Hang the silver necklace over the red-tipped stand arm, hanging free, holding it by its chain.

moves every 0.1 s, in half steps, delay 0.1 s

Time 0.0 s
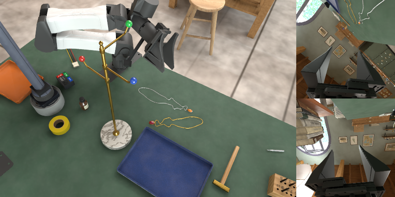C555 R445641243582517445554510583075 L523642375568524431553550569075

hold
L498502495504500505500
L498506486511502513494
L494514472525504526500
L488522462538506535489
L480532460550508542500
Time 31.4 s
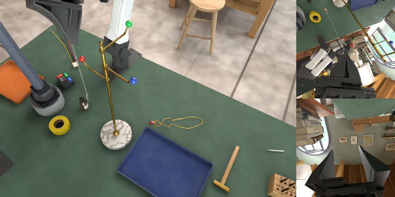C555 R445641242582516445554510583075 L462591346497570429562446443000

hold
hold
hold
hold
hold
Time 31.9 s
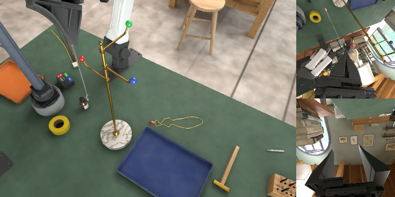C555 R445641242582516445554510583075 L462591346497570429562446443000

hold
hold
hold
hold
hold
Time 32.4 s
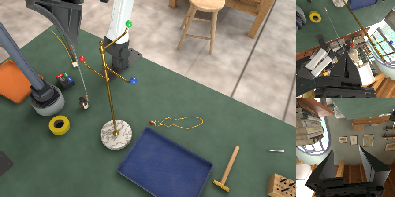C555 R445641242582516445554510583075 L462591346497570429562446443000

hold
hold
hold
hold
hold
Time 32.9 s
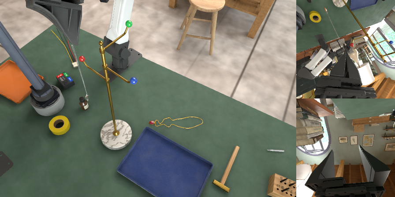C555 R445641242582516445554510583075 L462591346497570429562446443000

hold
hold
hold
hold
hold
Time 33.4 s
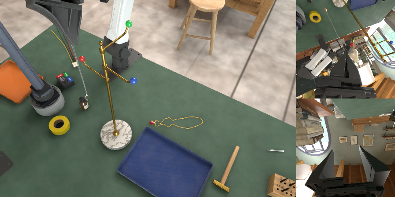C555 R445641242582516445554510583075 L462591346497570429562446443000

hold
hold
hold
hold
hold
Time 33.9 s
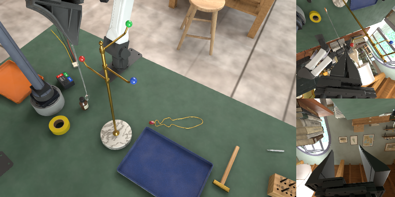C555 R445641242582516445554510583075 L462591346497570429562446443000

hold
hold
hold
hold
hold
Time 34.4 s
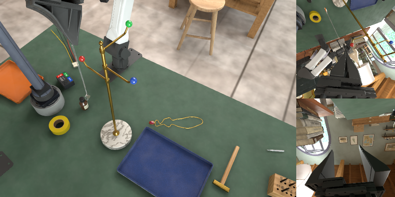C555 R445641242582516445554510583075 L462591346497570429562446443000

hold
hold
hold
hold
hold
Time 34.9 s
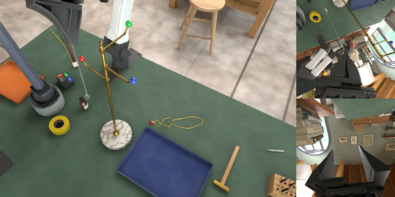C555 R445641242582516445554510583075 L462591346497570429562446443000

hold
hold
hold
hold
hold
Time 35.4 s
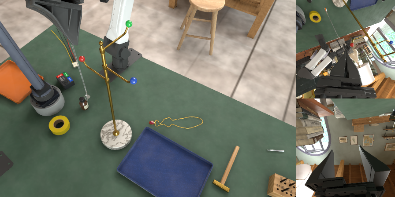C555 R445641242582516445554510583075 L462591346497570429562446443000

hold
hold
hold
hold
hold
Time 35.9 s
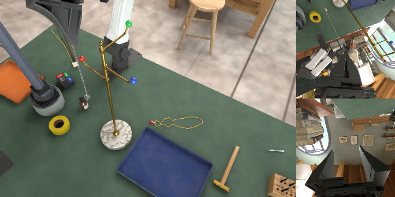C555 R445641242582516445554510583075 L462591346497570429562446443000

hold
hold
hold
hold
hold
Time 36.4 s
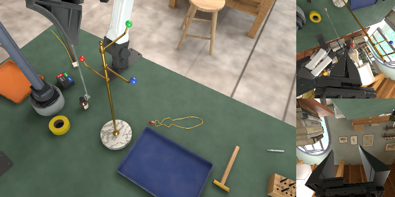C555 R445641242582516445554510583075 L462591346497570429562446443000

hold
hold
hold
hold
hold
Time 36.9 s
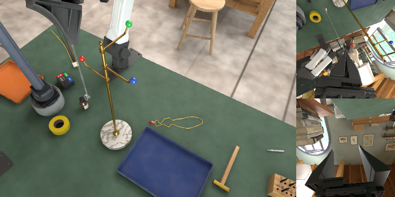C555 R445641242582516445554510583075 L462591346497570429562446443000

hold
hold
hold
hold
hold
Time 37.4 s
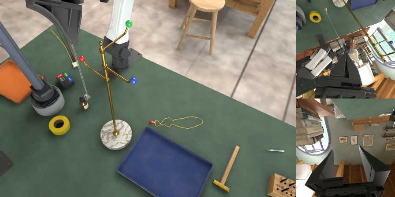C555 R445641242582516445554510583075 L462591346497570429562446443000

hold
hold
hold
hold
hold
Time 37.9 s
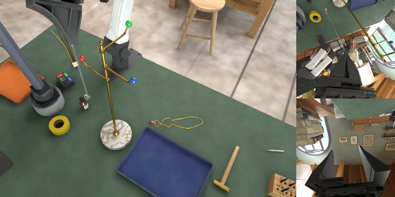C555 R445641242582516445554510583075 L462591346497570429562446443000

hold
hold
hold
hold
hold
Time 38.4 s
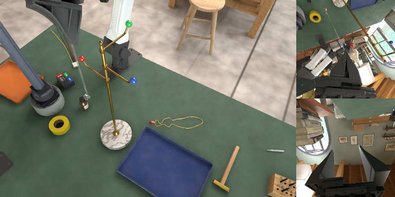C555 R445641242582516445554510583075 L462591346497570429562446443000

hold
hold
hold
hold
hold
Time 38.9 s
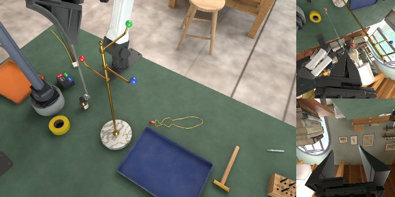C555 R445641242582516445554510583075 L462591346497570429562446443000

hold
hold
hold
hold
hold
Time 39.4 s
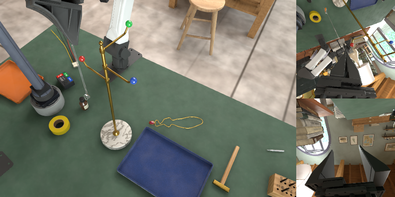C555 R445641242582516445554510583075 L462591346497570429562446443000

hold
hold
hold
hold
hold
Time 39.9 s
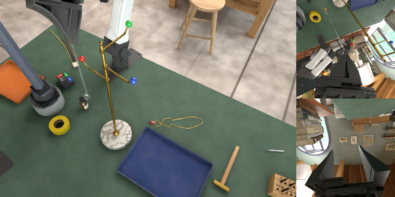C555 R445641242582516445554510583075 L462591346497570429562446443000

hold
hold
hold
hold
hold
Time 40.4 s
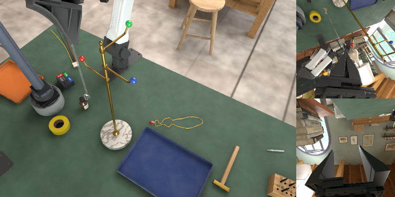C555 R445641242582516445554510583075 L462591346497570429562446443000

hold
hold
hold
hold
hold
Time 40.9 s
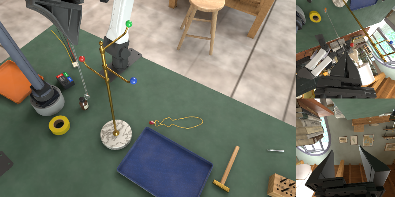C555 R445641242582516445554510583075 L462591346497570429562446443000

hold
hold
hold
hold
hold
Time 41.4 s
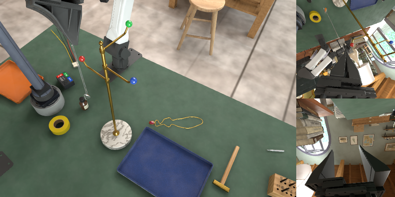C555 R445641242582516445554510583075 L462591346497570429562446443000

hold
hold
hold
hold
hold
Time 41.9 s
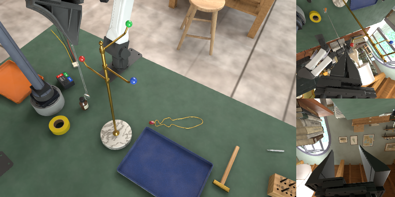C555 R445641242582516445554510583075 L462591346497570429562446443000

hold
hold
hold
hold
hold
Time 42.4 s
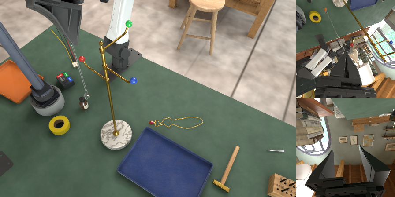C555 R445641242582516445554510583075 L462591346497570429562446443000

hold
hold
hold
hold
hold
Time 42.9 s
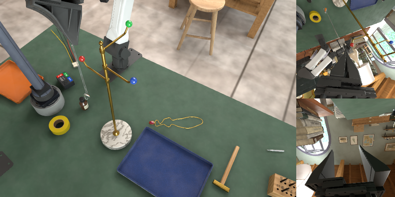C555 R445641242582516445554510583075 L462591346497570429562446443000

hold
hold
hold
hold
hold
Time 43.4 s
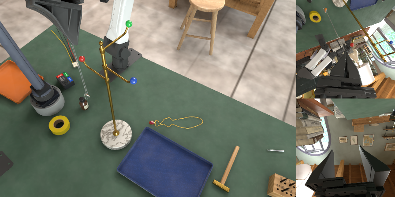C555 R445641242582516445554510583075 L462591346497570429562446443000

hold
hold
hold
hold
hold
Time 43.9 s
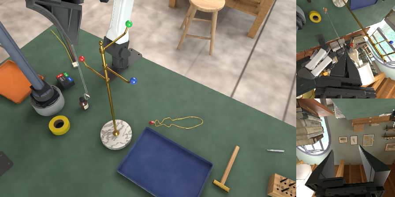C555 R445641242582516445554510583075 L462591346497570429562446443000

hold
hold
hold
hold
hold
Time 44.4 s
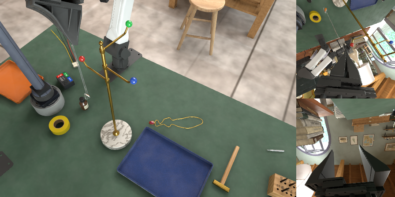C555 R445641242582516445554510583075 L462591346497570429562446443000

hold
hold
hold
hold
hold
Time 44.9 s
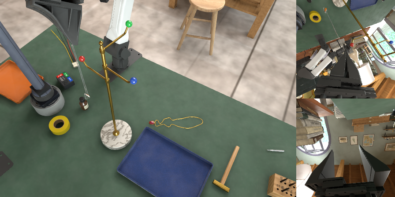C555 R445641242582516445554510583075 L462591346497570429562446443000

hold
hold
hold
L501496494
L502494488500500500500
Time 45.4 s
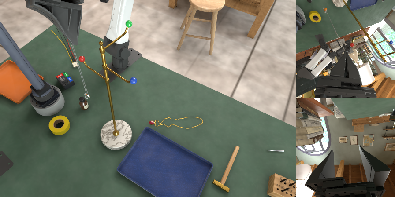C555 R445641242582516445554510583075 L462591346497570429562446443000

L506494480
L509490473
L513490475
L511490479
L506492483
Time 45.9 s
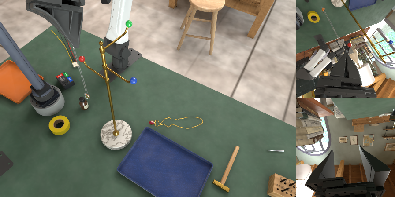C555 R445641242582516445554510583075 L464591343497571430562446443000

hold
hold
L498494495
hold
hold
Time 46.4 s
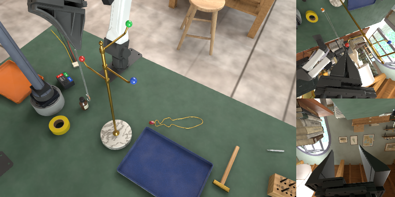C555 R445641242582516445554510583075 L465591342497571430562446443000

hold
hold
hold
hold
hold
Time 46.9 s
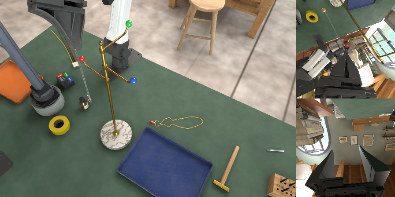C555 R445641242582516445554510583075 L465591342497571430562446443000

hold
hold
hold
hold
hold
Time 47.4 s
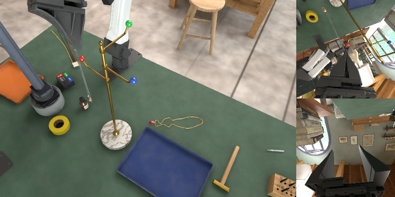C555 R445641242582516445554510583075 L465591342497571430562446443000

hold
hold
hold
hold
hold
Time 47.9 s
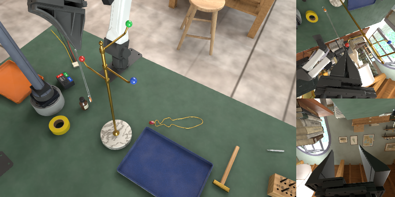C555 R445641242582516445554510583075 L465591342497571430562446443000

hold
hold
hold
hold
hold
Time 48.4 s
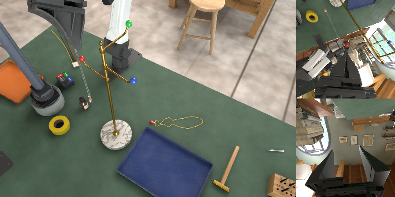C555 R445641242582516445554510583075 L465591342497571430562446443000

hold
hold
hold
hold
hold
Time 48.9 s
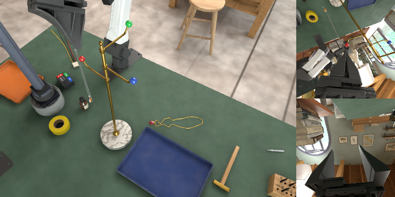C555 R445641242582516445554510583075 L465591342497571430562446443000

hold
hold
hold
hold
hold
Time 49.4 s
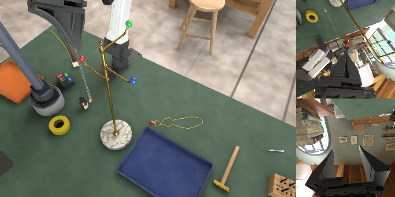C555 R445641242582516445554510583075 L465591342497571430562446443000

hold
hold
hold
hold
hold
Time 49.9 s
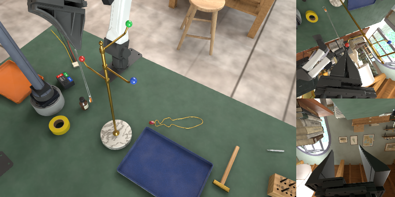C555 R445641242582516445554510583075 L465591342497571430562446443000

hold
L500494491
L503494490
L506492489
L506492489
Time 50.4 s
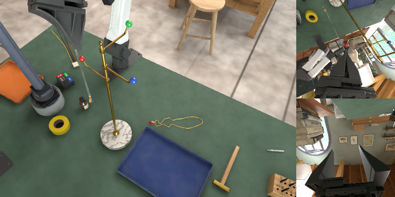C555 R445641242582516445554510583075 L465591341497571430562446443000

L508492488496502503500
L508492488
L509490487
L512492486495500502500
L515496485497500501500
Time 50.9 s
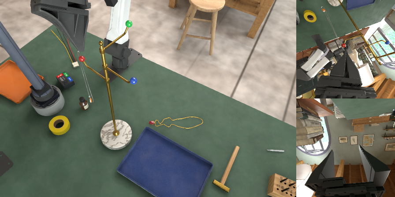C555 R445641242582516445554510583075 L467590340497571430562446442000

L518504482
L520512483
L523518482
L521522486
L517526489
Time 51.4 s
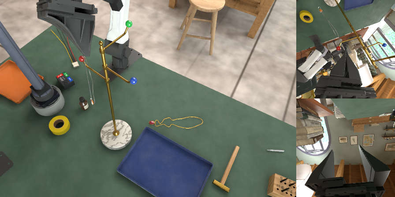C555 R445641242582516445554510583075 L471592337497571430562446443000

L512524490
L506522492
hold
hold
hold
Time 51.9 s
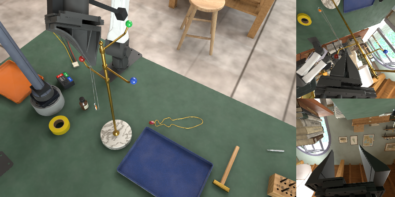C555 R445641242582516445554510583075 L473597335497571430562446443000

hold
hold
hold
hold
hold
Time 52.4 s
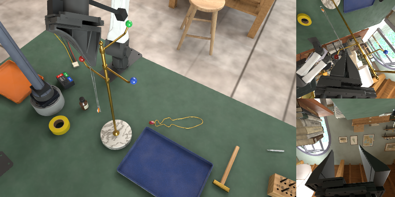C555 R445641242582516445554510583075 L473597335497571430562446443000

hold
hold
hold
hold
hold
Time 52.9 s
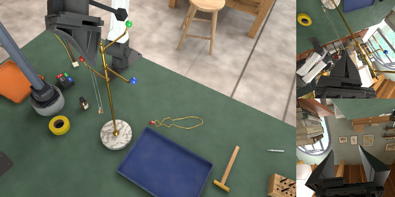C555 R445641242582516445554510583075 L473597335497571430562446443000

hold
hold
hold
hold
hold
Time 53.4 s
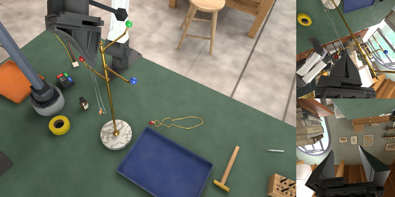C555 R445641242582516445554510583075 L473597335497571430562446443000

hold
hold
hold
hold
hold
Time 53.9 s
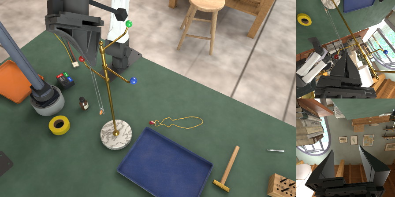C555 R445641242582516445554510583075 L473597335497571430562446443000

hold
hold
hold
hold
hold
